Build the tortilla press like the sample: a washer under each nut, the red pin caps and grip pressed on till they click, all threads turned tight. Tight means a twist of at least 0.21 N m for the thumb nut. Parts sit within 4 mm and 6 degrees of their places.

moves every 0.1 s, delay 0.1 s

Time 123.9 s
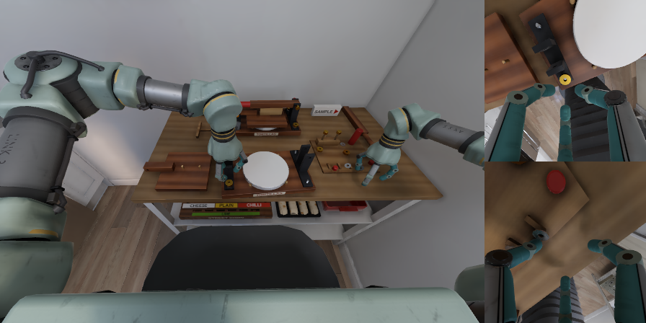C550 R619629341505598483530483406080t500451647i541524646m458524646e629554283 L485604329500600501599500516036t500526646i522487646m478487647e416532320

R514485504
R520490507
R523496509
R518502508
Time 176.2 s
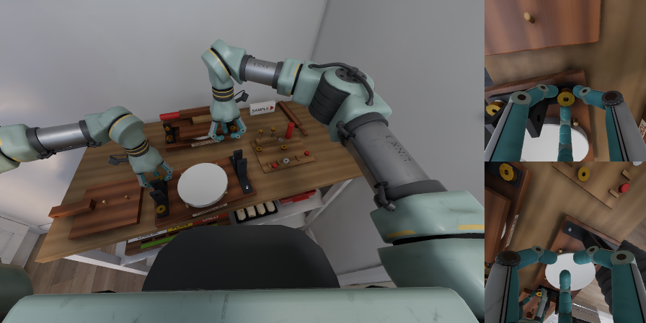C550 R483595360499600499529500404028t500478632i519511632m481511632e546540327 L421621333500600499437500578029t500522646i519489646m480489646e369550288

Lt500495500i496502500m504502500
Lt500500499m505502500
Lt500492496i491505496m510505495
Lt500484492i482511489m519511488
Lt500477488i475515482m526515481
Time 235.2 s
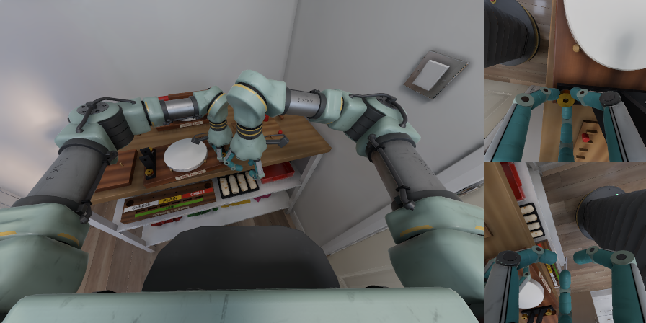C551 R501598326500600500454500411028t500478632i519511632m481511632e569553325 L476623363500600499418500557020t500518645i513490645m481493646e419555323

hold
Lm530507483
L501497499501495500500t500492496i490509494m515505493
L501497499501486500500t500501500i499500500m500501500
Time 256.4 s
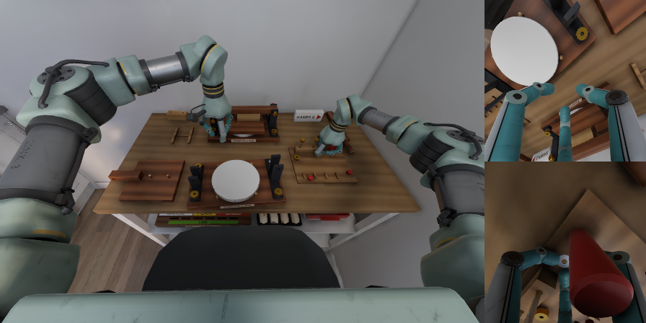C551 R588635378500600505515505401020t500482632i516509632m484509632e606562307 L477594362500600499401501516040t500528646i525486647m476486646e418538322

Rt500503500i498499500m504498500
Rt500500499i497499498m502499498
Rt500502497i495497496m505497496
hold
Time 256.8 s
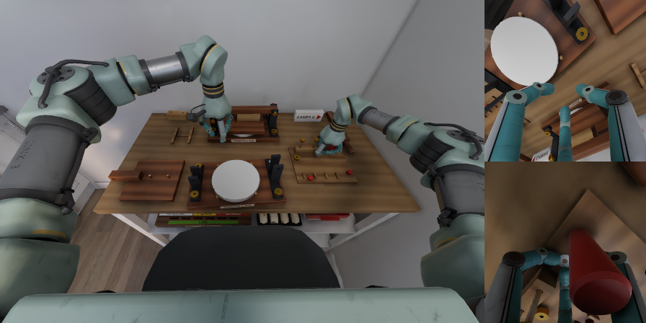C551 R588635378500600505515505401017t500483633i514508633m485508633e606562307 L477594362501600499401501516040t500528646i525486647m476486646e418538322

R499499499i495498497
Rm504498497
hold
Rt500503499
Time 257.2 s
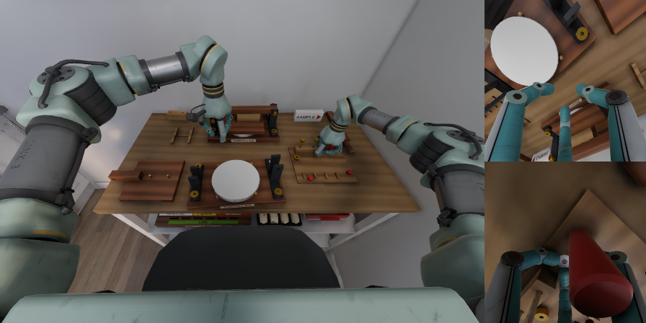C551 R588635378500600505515505401017t500483632i514508633m485508632e606562307 L477594362500600499401501516040t500528646i525486647m476486646e418538322

hold
hold
R499495499
R499492499
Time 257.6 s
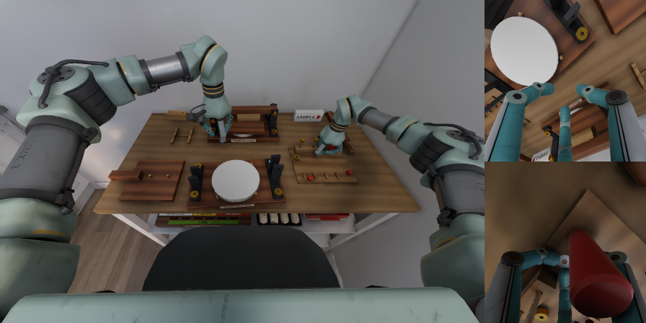C551 R588635378500600505515505401017t500483632i514508633m485508632e606562307 L477594362500600499401501516040t500528646i525486647m476486646e418538322

R499488499
R499483498
R499470498
R498455498500499500500
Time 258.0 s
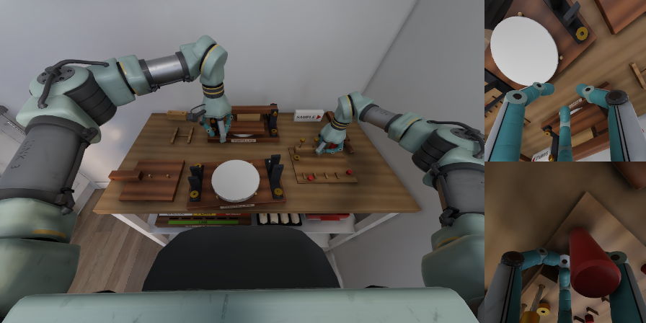C551 R588632378500600505515505401017t500483632i514508633m485508632e607561307 L477594362500600499401501516040t500528646i525486647m476486646e418538322

R495440497500497500500
R490434495500492500500
R477446491499482500500
R463465487499470500500
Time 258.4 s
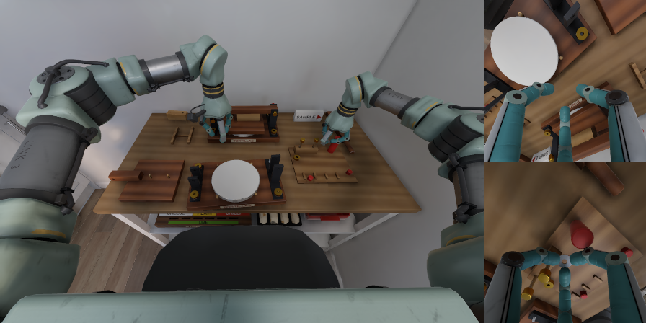C551 R586615378500600506519505402017t500483632i514508633m485508632e608552307 L477594362500600499401501516040t500528646i525486647m476486646e418538322

R452484484499462499500
R447495482499457499500
R446500482499456499500
R446501482499456500500
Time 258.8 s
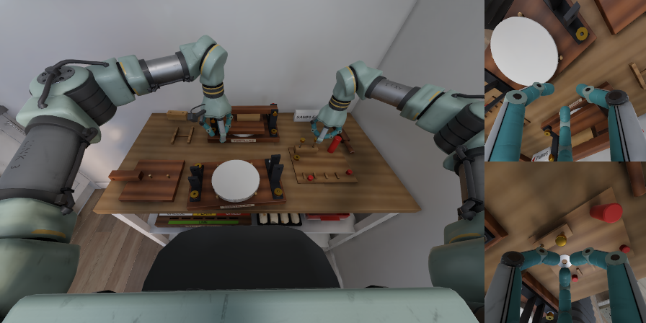C551 R573610373499600504555504417017t500483632i514508633m485508632e607547308 L477594362501600499401501516040t500528646i525486647m476486646e418538322

R445502481499456500500
R445503481499456500500
R445506481499455501500
R446509482500455501500
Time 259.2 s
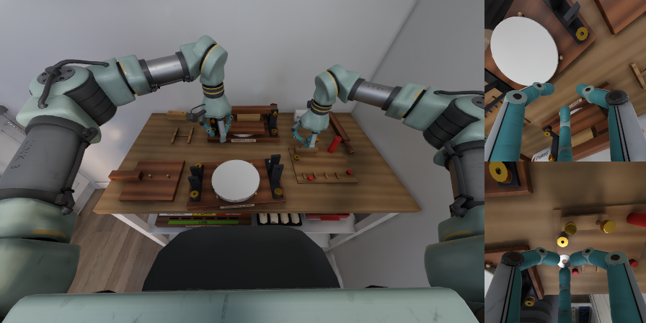C551 R556611368498600503587503452017t500483632i514508633m485508632e603546311 L477594362500600499401501516040t500528646i525486647m476486646e418538322

R446512482500456501500
R446513481500456501500
R445513481500456501500
R447514482501457502500
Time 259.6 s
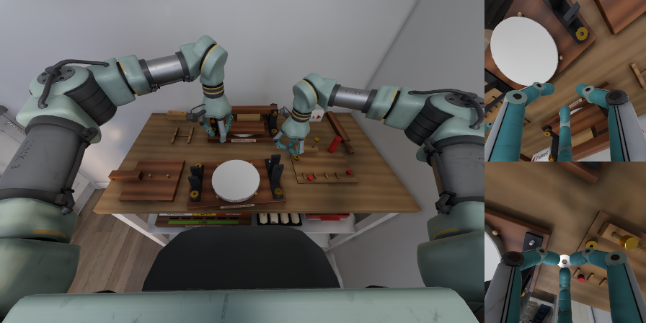C551 R540615362496600501600504497017t500483632i514508633m485508632e596546315 L477594362500600499401501516040t500528646i525486647m476486646e419538322

R456518485501464501500
R467522488500473501500
R480518492500484501500
hold
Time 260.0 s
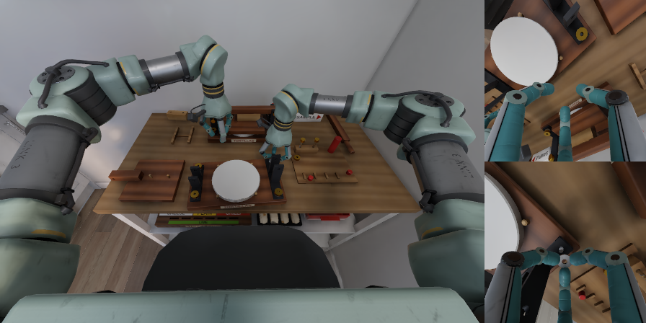C551 R526621358495600499594505535017t500483632i514508633m485508632e588549319 L477594362501600499401501516040t500528646i525486647m476486646e419538322

hold
hold
hold
Ri496497497m505499498
R500499499
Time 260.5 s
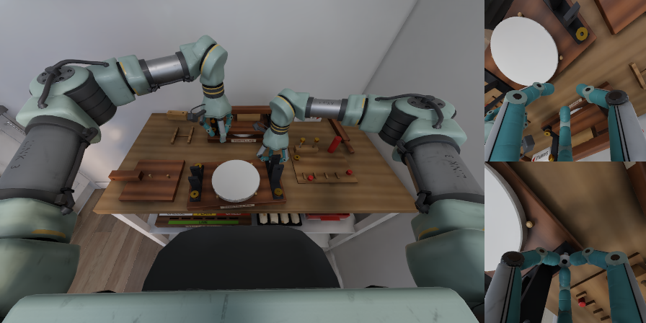C551 R525623357494600499592505539017t500483632i514508633m485508632e586550320 L477594362501600499401501516040t500528646i525486647m476486646e419538322

R501500499
Rt500502499i496499498m503498498
R501500499t500502499m502498499
Rt500503502i498500503m501498503
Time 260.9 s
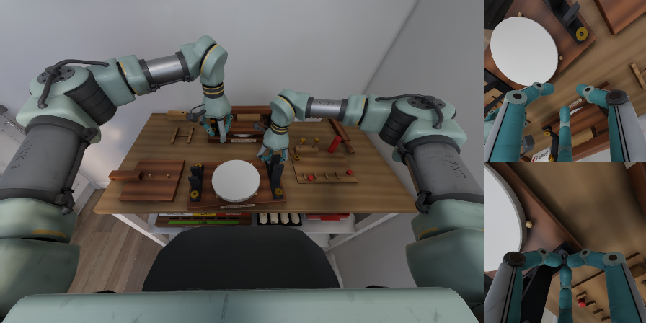C551 R525623358494600499592506539010t500485631i510505630m490507630e587551320 L477594362501600499401501516040t500528646i525486647m476486646e419538322

Rt500503502m501499503
Rt500503501i499499502m502499502
Rt500505500i496498500m504498500
Rt500505500i496497500m504497500
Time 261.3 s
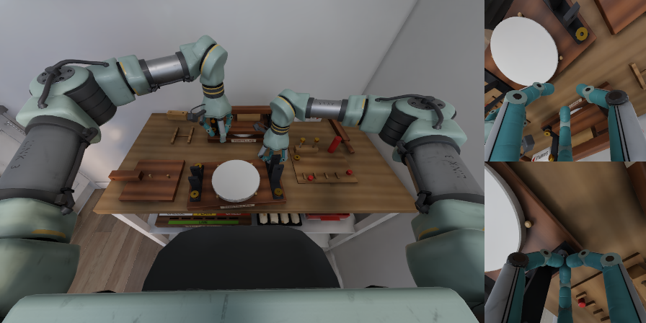C551 R525623358494600499592505539005t500489633i509505633m491505633e587551320 L477594362501600499401501516040t500528646i525486647m476486646e419538322

Rt500505500i496498500m504497500
Rt500500499i499499499m501499499
Rt500503498i496498497m504498497
Rm505498497
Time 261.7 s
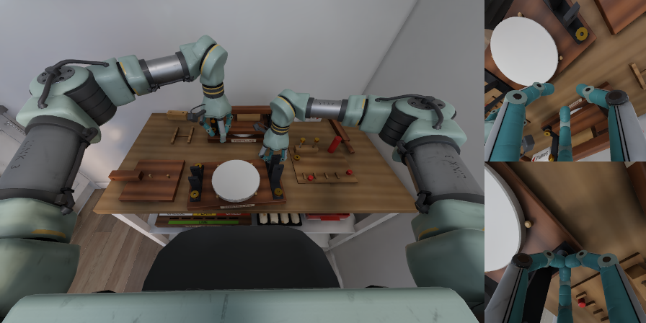C551 R525623358494600499592505538000t500492633i507504634m493504634e587551320 L477594362501600499401501516040t500528646i525486647m476486646e419538322

hold
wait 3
R500495499
R500492499m504498497
R500491499t500498499i501500499m499500498
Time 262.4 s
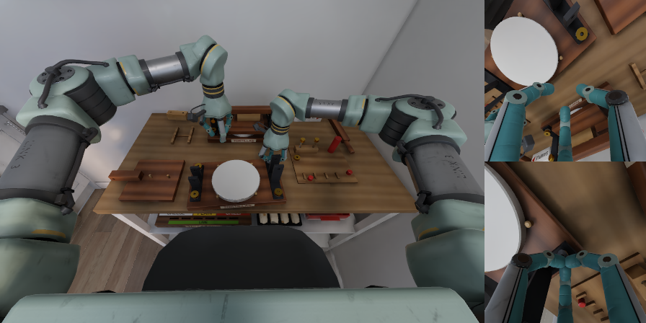C551 R525623358494600499592505539000t500492633i506504633m494504634e587551320 L477594362501600499401501516040t500528646i525486647m476486646e419538322

Rt500489500i509505500m491505499
Rt500484500i514508500m486508499
Rt500486500i514508500m486508500
Ri509505500
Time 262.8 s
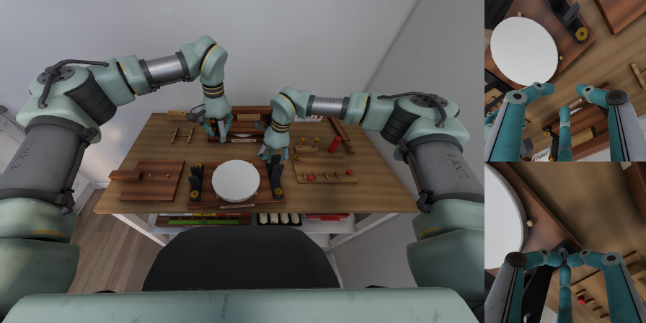C551 R525621358494600499592505539015t500483633i513507633m487507632e587550320 L477594362501600499401501516040t500528646i525486647m476486646e419538322

hold
Rt500499500
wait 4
R499499498500497499500t500503499i497498499m503499499
R498500498500493498500t500509496i489493494m511494494
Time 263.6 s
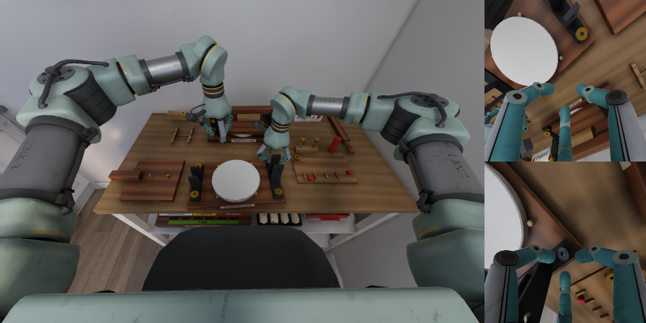C551 R525621358494600499592505538034t500475632i522513633m478513632e587549320 L477594362501600499401501516040t500528646i525486647m476486646e419538322

R498501498501488496500t500503499i497498498m503498498
R497502498501485496500t500508496i489494493m511494494
R498503499501486496500t500497502i504503503m496502503
R498504499501489497500m496502504
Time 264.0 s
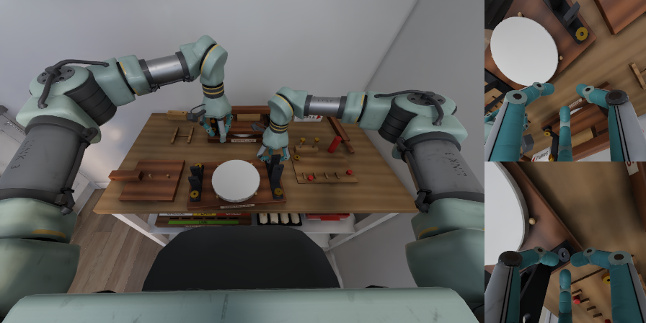C551 R525622357497600499588503547020t500481630i515508629m485509629e585548321 L477594362501600499401501516040t500528646i525486647m476486646e419538322

R499505499
R500506499
R500506498t500499501
R500506499
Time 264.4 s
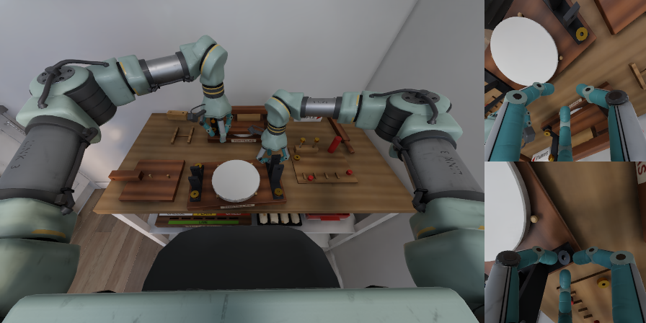C551 R524623357500600500583500556027t500478632i519511632m481511633e583548321 L477594362501600499401501516040t500528646i525486647m476486646e419538322

R500506499
R500506499
R500506499
R500505498
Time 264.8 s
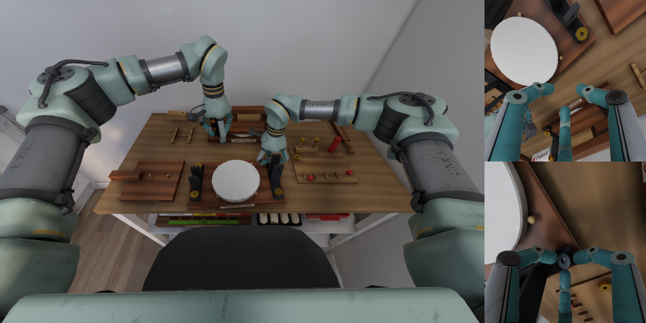C551 R524626358500600500583500556028t500478633i519511632m481511633e583550321 L477594362501600499401501516040t500528646i525486647m476486646e419538322

R500504498
hold
hold
hold
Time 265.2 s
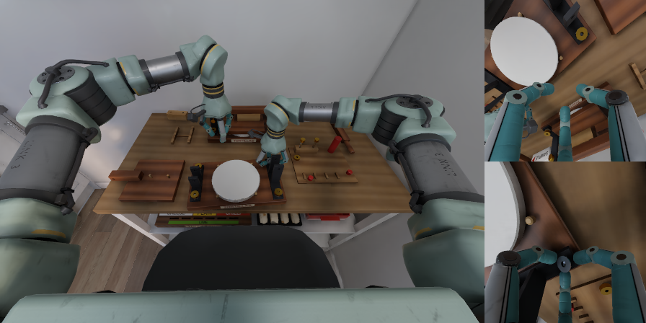C551 R524627357500600500583500556028t500478633i519511632m481511633e583551321 L477594362501600499401501516040t500528646i525486647m476486646e419538322

R501500500
R503500501
R504500502
R504500502
R504500501
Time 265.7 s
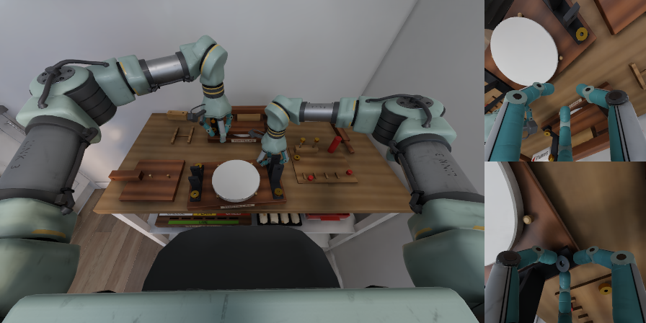C551 R525627358500600500583500556028t500478632i519511632m481510632e583551321 L477594362501600499401501516040t500528646i525486647m476486646e419538322

R503500501m500501500
hold
R502500500
Rm499501501
